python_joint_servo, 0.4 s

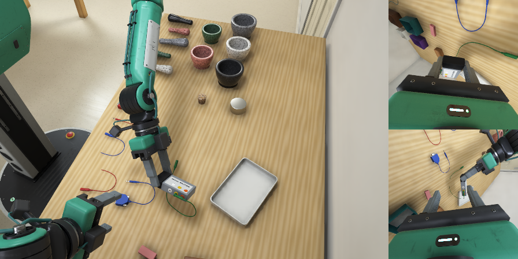R joints 77 48 -71 78 -62 76 -154, 686 -237 994, 1 69 -72, 1 72 69, 66. L joints 97 14 -117 86 62 -29 99, 711 -79 900, 50 -48 -72, 9 86 -50, 50. Torso joints 607. Camera 943 -374 1579, -26 55 -79, 91 42 0
right.servo_j([1.336, 0.840, -1.241, 1.367, -1.083, 1.318, -2.690])
right.gripper.move(0.066)
left.servo_j([1.691, 0.242, -2.045, 1.505, 1.077, -0.513, 1.727])
left.gripper.move(0.050)
torso.move(0.607)

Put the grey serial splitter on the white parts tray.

right.servo_j([1.338, 0.841, -1.240, 1.366, -1.084, 1.322, -2.689])
right.gripper.move(0.110)
left.servo_j([1.711, 0.185, -2.129, 1.200, 1.517, -0.594, 1.058])
left.gripper.move(0.040)
